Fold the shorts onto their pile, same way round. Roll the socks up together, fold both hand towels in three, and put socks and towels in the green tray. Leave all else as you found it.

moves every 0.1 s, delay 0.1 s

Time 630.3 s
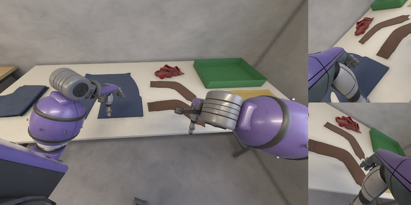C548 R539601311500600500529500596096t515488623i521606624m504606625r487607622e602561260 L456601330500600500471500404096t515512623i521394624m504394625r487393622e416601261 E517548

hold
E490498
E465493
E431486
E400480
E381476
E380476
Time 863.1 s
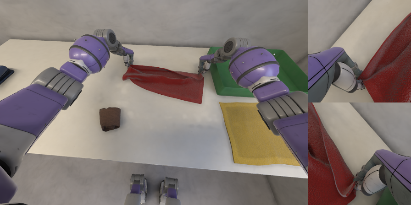C558 R569618371503600492465508593000t515542624i522554627m506543621r487547622e585569279 L462618385496600492451491413000t513461625i522448626m506450626r487453622e433566297 E505558

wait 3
Rt506537479
Rt504531483i496476489m499501500r499504501 L499501500t507464480i497522489m499508494r500497501
R500501500t501509496i498496497m499516504r499515502 Lt504489494i499499499m498492499r500489501
R500501501t500482501i499518499m500531505r499526502 L499501500501500500500t503517500i499479500m499477501r499473501
R500501501501500500500t500471501i499524499m499535505r500524500 L500501500t503526500i500476500m500474500r500472501
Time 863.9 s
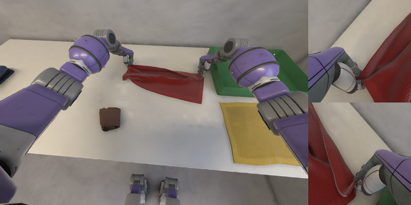C558 R569619371503600492465508593000t514543622i522559627m505554623r486560624e585569280 L462619385496600493451492413002t513460623i521444626m504441625r487442623e432567296 E505558

Rt502466501i498523497m499530502r501515498 L500501500501500499500t502531501i499478499m500479500r501482499
R500501500501500501500t500481500i498516497m499520500r501509498 L500501500t500516500i500486499r501490498
R500502500501500501500t500495500i498509497m500512499r501506499 L499501500t500504500i500494499
L499501501501500500500
R500501500501500500500i499501500m501502500
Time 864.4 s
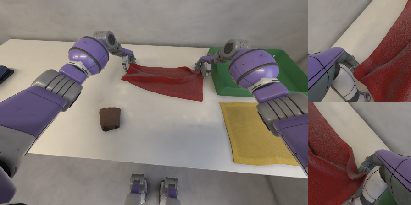C558 R569619371502600494465506593059t515513624i521586623m503587624r488579622e585569279 L461619385497600494451494413051t515487624i521420625m504420625r487420621e432567296 E505558

Rt500508499i500496501 L499501500501500499500
Rt501516498i500489502m501495501
Rt502525496i500484501m500492500
Rt502524494i500484499m500492499r500499500
Rt499487501i500502500m500497500r500501500
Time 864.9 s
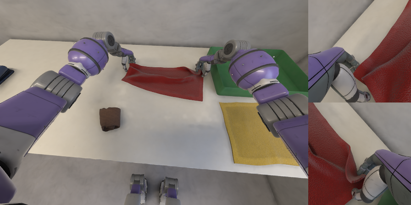C558 R569619371502600495465506593031t516532622i521575625m504581625r488579622e585570279 L461620385498600495451495413051t515486624i521420625m504420625r487420621e431568295 E505558

hold
R501496501501500501500r500501500 L499496500501501500500
R503490501502500501500t500491501 L497491499502502499500
R505482501503500501500 L493485498503503498500
R505476501504500501500 L490480498503504498500
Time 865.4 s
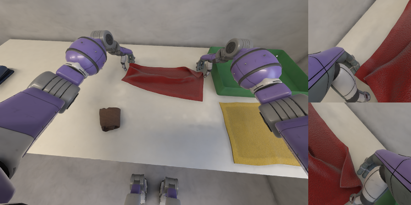C558 R570617372501600497465504594050t515515624i521579625m504580625r488580622e586569278 L460617385499600497449497414051t515486624i521420625m504420625r487420621e430568295 E505558

R505475500503500501500 L486478497502506499500
R504479498 L485480495501507499500
R502482497 L483483491500508499500
R502484495 L480485487500510500500
R502486493 L479486483500512500500
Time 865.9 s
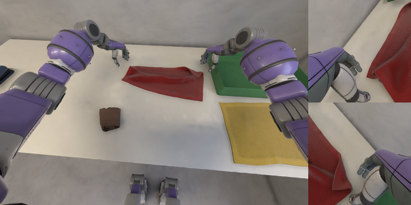C558 R572604371500600500465500594050t515514624i521579625m504580625r488580622e591567276 L451606381500600500437500422051t515486624i521420625m504420625r487420621e420566292 E505558

R501489491 L477488481499513500500
R500492491 L479491482499512500500
R499496493 L485495486500509500500
R500498496 L491498492500505500500
L496499497
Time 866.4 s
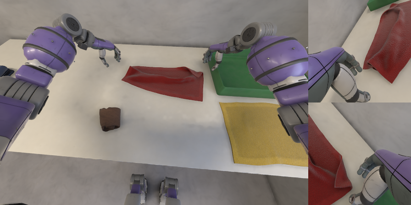C558 R572600367500600500465500594050t515514624i521579625m504580625r488580622e594567274 L442602373500600500424500435051t515486624i521420625m504420625r487420621e412565287 E505558

hold
hold
hold
R497500493t500502500i500499500m500499500r500499500 L503501498t500498500i500501500m500501500r500501500
R494501484t500504500r500498500e511503486 L506501496500499500500t500496500r500502500
R492502475501500500500t500509499i500496500m500498500 L508502494500498499500t500491499i500504500m500502500
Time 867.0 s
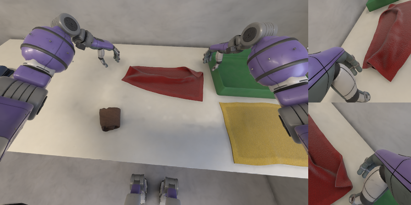C558 R572600366500600500465500594050t515515624i521579625m504579625r488580622e595567273 L443602372500600500424500435050t515486624i521420625m504420625r487420621e412565287 E505558

R490502470t500501500i500499500m500500501 L510502493501497499500t500498500i500501500m500501500
R489505467501500501500t500498500i500499500m500499500 L510504492501497499500t500501500i500501500m500501500
R488506467 L511506491501497499500
R489507469500500501500 L511508492500497499500
R490508471501500501500 L510510492500496499500
